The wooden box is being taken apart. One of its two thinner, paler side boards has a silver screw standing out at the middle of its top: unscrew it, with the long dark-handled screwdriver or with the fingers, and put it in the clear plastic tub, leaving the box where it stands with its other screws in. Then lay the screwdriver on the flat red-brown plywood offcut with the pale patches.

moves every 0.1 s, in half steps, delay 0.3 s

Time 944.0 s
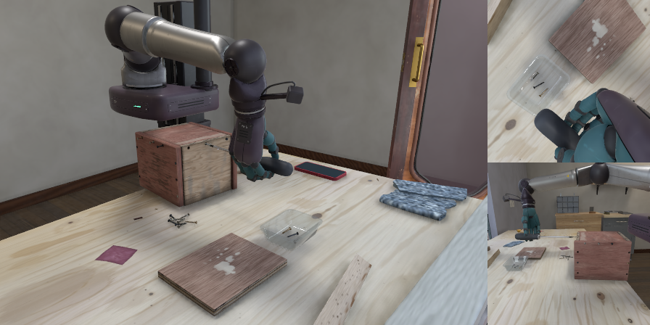C519 R515565439542565563457576451022t514527624i520564626m503565625r487562621l472561609e433497476

R504492510466500534500
R504492510467500535500
R505494509466500537500
R505496509467500535500
R505496509466500534500
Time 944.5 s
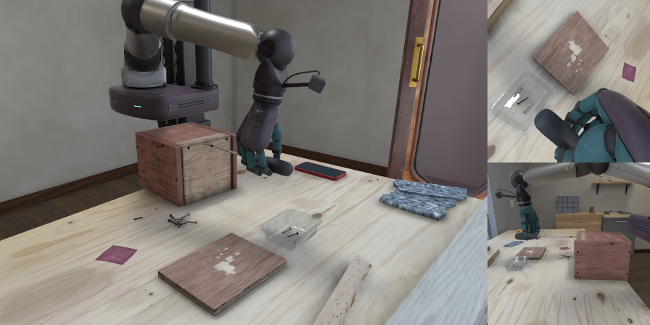C519 R515565439523587543441548435022t514527624i520564626m503565625r487562621l472561609e441487481

R505496509466498534500
R505496509464498535500
R505498509464500535500
R505498509466500534500
R505498509467500535500
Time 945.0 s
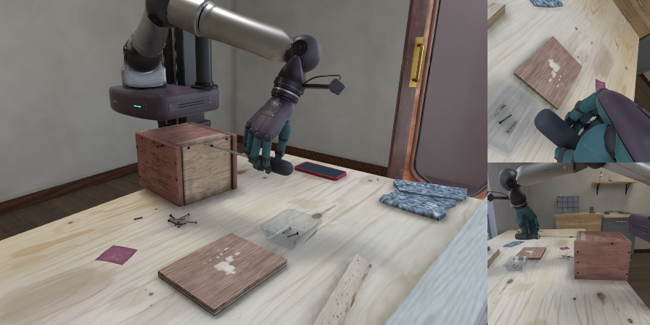C519 R515565439499598520433514427022t514527624i520564626m503565625r487562621l472561609e454484487

R504498507467500535500
R504500507466500534500
R504502507466500534500
R504502507466500534500
R502502509466500537500
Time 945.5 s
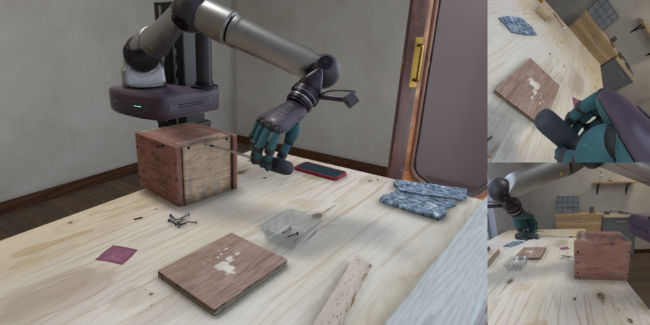C519 R515565439474596496434479428022t514527624i520564626m503565625r487562621l472561609e467486494

R502502509469500534500
R501500507476498524500
R500500506
hold
hold
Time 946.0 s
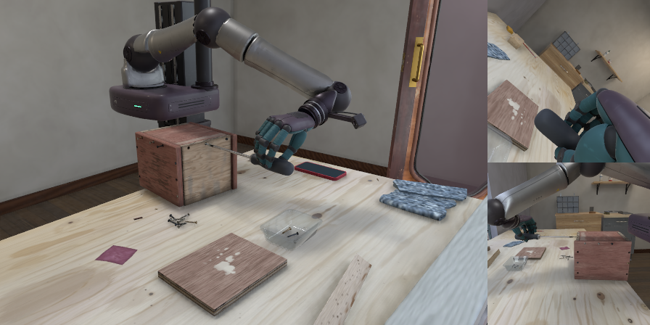C519 R516565440450582472444445438022t514527624i520564626m503565625r487562621l472561609e481497503

R494498500512500489500
R492496497522500477500e473466479
R490494495531502469500e456454472
R490494495534500466500e449454468
R492494497536500465500e446460465
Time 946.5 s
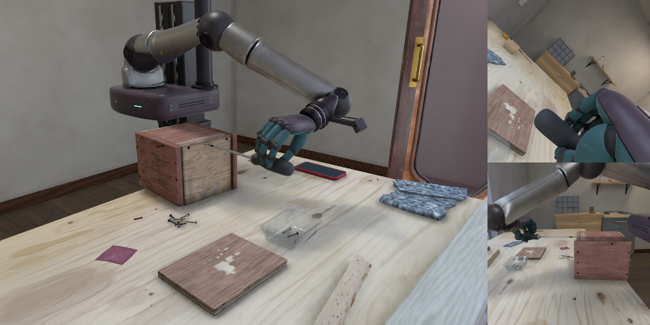C519 R515565440452584474443448436022t514527624i520564626m503565625r487562621l472561609e480495502

R492494497534500463500e441462465
R492494497534500463500e441466467
R492496497534500463500e438476464
R493496498536500465500t502535486i500478491m500489495r500498500e439484466
R493498498536500465500
